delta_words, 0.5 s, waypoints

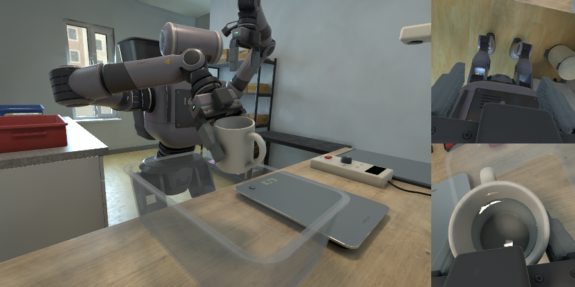R 46 108 424, 47 77 -44, -81 18 -56, 82. L 96 -81 801, 0 100 0, -76 0 -64, 94. Camera 292, 1 23 97, 100 -4 0

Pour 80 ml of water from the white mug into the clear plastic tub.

R right 3 down 21 away 8 tipaway 16 tipright 8 close 10 L right 0
